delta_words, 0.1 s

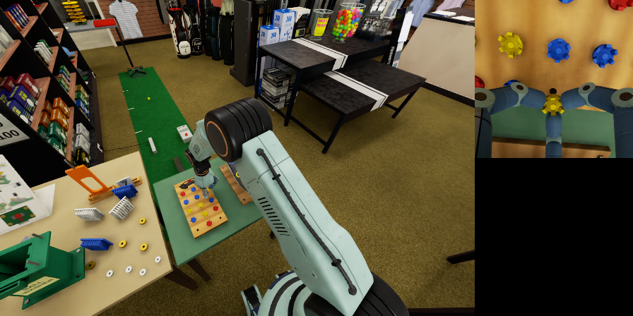R -145 736 436, 0 100 -1, -11 1 99, 19, tips 0 -18 131, 15 8 131, -15 8 131. Base. Camera 773, 0 76 66, 100 0 0

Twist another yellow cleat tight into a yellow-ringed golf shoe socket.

R right 4 up 40 away 1 ccw 19 close 14t500506496i492496495m509495494
